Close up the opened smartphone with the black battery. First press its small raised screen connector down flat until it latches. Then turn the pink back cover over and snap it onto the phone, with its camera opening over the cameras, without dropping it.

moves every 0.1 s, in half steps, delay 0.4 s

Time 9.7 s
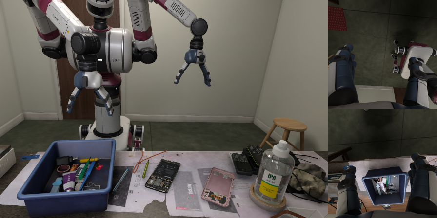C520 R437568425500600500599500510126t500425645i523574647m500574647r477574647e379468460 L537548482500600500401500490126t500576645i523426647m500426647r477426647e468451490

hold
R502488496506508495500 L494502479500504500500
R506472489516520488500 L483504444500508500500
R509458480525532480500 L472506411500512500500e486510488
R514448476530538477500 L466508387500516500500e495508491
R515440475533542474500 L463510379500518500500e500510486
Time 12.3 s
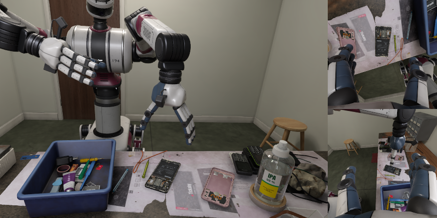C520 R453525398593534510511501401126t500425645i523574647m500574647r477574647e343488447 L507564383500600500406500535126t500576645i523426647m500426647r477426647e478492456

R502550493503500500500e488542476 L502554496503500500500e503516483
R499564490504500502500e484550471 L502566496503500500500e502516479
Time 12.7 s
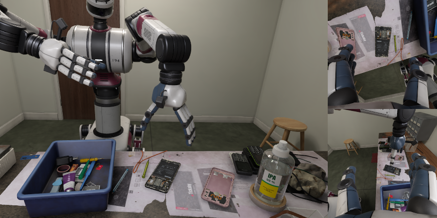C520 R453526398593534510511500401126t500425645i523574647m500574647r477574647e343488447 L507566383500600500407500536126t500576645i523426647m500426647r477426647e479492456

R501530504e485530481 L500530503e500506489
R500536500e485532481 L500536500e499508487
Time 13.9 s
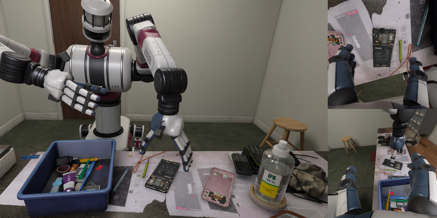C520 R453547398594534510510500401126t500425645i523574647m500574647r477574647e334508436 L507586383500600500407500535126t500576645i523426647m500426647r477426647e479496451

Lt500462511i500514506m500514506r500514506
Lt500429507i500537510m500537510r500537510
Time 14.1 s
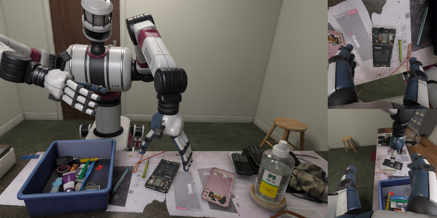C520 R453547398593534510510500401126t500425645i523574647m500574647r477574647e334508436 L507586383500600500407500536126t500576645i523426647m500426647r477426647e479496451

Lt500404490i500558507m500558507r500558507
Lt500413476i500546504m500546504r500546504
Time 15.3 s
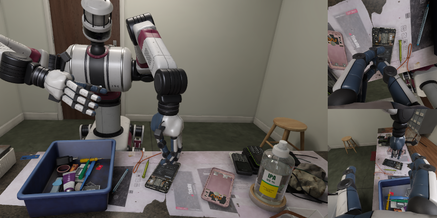C520 R453547398593534510510500401126t500425645i523574647m500574647r477574647e334508435 L507586383500600500407500536000t500483643i523498640m500474649r477498640e479496451

Lt500503500m500500496
L503510497t500501500m500501496
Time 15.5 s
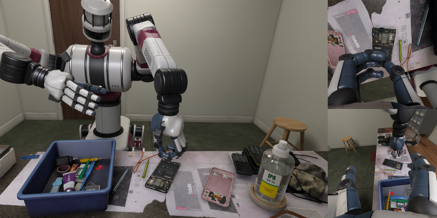C520 R453547398593534510510500401126t500425645i523574647m500574647r477574647e334508435 L507586383500600500407500536000t500495644i523494613m500487620r477494613e479496451

L507524493t500500501
L512540489500498500500m500501498
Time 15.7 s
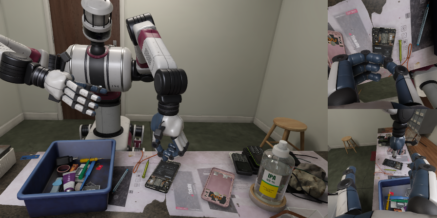C520 R453547398593534510510500401126t500425645i523574647m500574647r477574647e334508435 L507586383500600500407500536000t500498644i523490609m500487613r477490609e479496451

L515552486
L510548485500498500500m500501499
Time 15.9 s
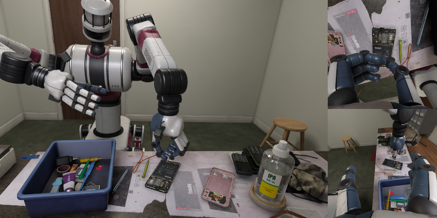C520 R453547398593534510510500401126t500425645i523574647m500574647r477574647e334508435 L507587383500600500407500536000t500501644i523489608m500487611r477489608e479496451

L505536485t500499500
L500522489
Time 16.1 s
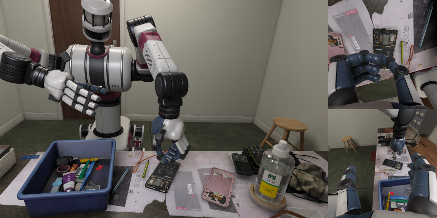C520 R453547398593534510510500401126t500425645i523574647m500574647r477574647e334508435 L508590382500600500406500535000t500501644i523489608m500487609r477489608e480497449

L497514491m500501500
L497510494
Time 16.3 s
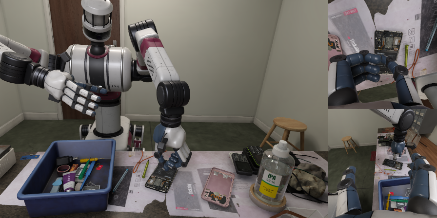C520 R453547398593534510510500401126t500425645i523574647m500574647r477574647e334508435 L509595381500600500406500535000t500501645i523489608m500488609r477489608e482501447

L499510496
L499506499
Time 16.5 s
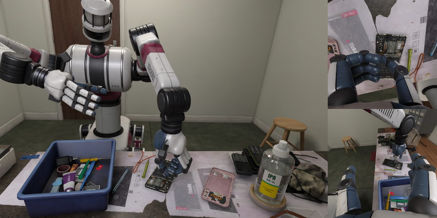C520 R453547398593534510510500401126t500425645i523574647m500574647r477574647e334508435 L509599379500600500406500534000t500500645i523489608m500488608r477489608e483504445

L500506500t500501501
hold
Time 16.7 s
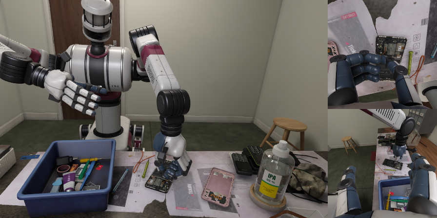C520 R453547398593534510510500401126t500425645i523574647m500574647r477574647e334508435 L509600378500600500406500534000t500500645i523489608m500489608r477489608e483506444

hold
L499490501
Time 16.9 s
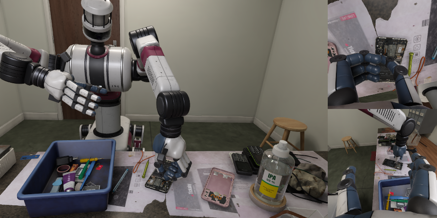C520 R453547398593534510510500401126t500425645i523574647m500574647r477574647e334508435 L509600378500600500406500534000t500499644i523489608m500489608r477489608e483507444

L496474504t500502502
L491454511t500501501
L487448518
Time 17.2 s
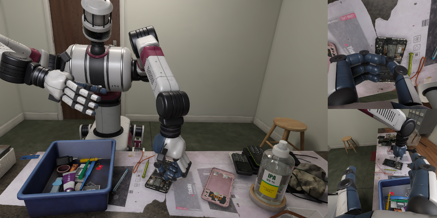C520 R453547398594534510510500401126t500425645i523574647m500574647r477574647e334508435 L509600378500600500406500534000t500499644i523489608m500489608r477489608e483507444

L490466512t500500499
L496490504
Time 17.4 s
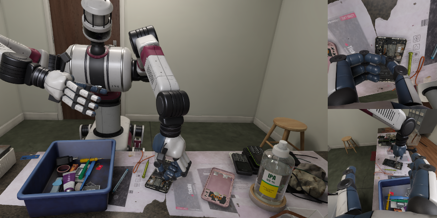C520 R453547398593534510510500401126t500425645i523574647m500574647r477574647e334508435 L509599378500600500406500534000t500500645i523489608m500489608r477489608e483506444

hold
hold
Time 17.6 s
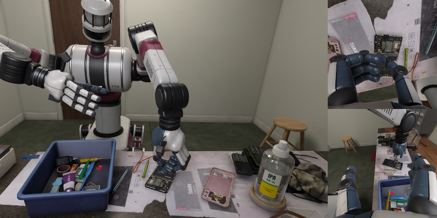C520 R453547398593534510510500401126t500425645i523574647m500574647r477574647e334508435 L508594380500600500406500534000t500500646i523489608m500489608r477489608e482503446

hold
hold
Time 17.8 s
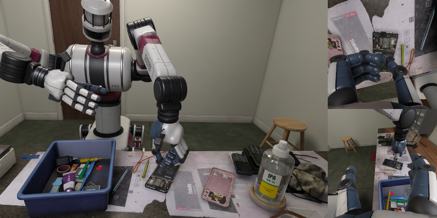C520 R453547398594534510510500401126t500425645i523574647m500574647r477574647e334508435 L507591381500600500406500534000t500500645i523489608m500489608r477489608e480500448

Lt500503502i500499504m500499504r500499504
Lt500521507i500491521m500490521r500491521
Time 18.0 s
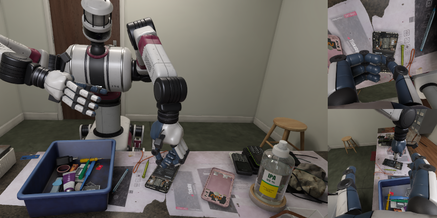C520 R453547398593534510510500401126t500425645i523574647m500574647r477574647e334508435 L507591381500600500406500534000t500500645i523489608m500489608r477489608e480500448

Lt500546508i500467537m500467537r500467537
Lt500561502i500450533m500450533r500450533
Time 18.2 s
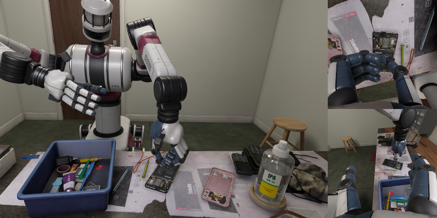C520 R453547398593534510510500401126t500425645i523574647m500574647r477574647e334508435 L507591381500600500406500534000t500500645i523489608m500489608r477489608e480500448

Lt500557495i500448517m500448517r500448517
Lt500539492i500466503r500466503
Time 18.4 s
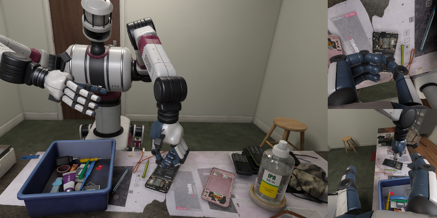C520 R453547398593534510510500401126t500425645i523574647m500574647r477574647e334508435 L507591381500600500406500534000t500502646i523488611m500488611r477488611e480500448

Lt500523493
Li500494499m500494499r500494499
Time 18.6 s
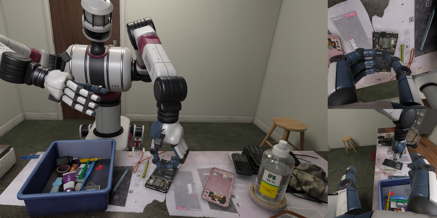C520 R453547398593534510510500401126t500425645i523574647m500574647r477574647e334508435 L507591381500600500406500534037t500525653i523471638m500471638r477471638e480500448

hold
L511500500t500493499i500509500m500508500r500509500
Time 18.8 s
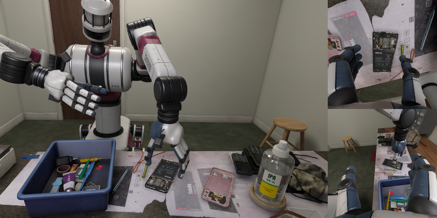C520 R453547398593534510510500401126t500425645i523574647m500574647r477574647e334508435 L507591381500600500406500534106t500560651i523436648m500436648r477436648e480500448

L534498501500502500500t500489499i500512500m500512500r500512500
R500500500 L564494504500504500500i500511500r500511500
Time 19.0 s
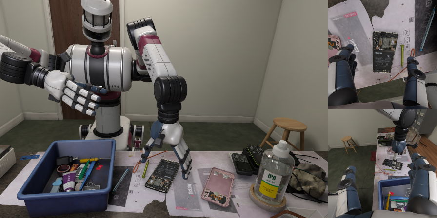C520 R453547398593534510510500401126t500425645i523574647m500574647r477574647e334508435 L507591381500600500406500534126t500573647i523427647m500428647r477427647e480500448

L593492506500504500500t500492499i500510499m500510499r500510499
L610492506499504499500t500493499i500509499m500510499r500509499
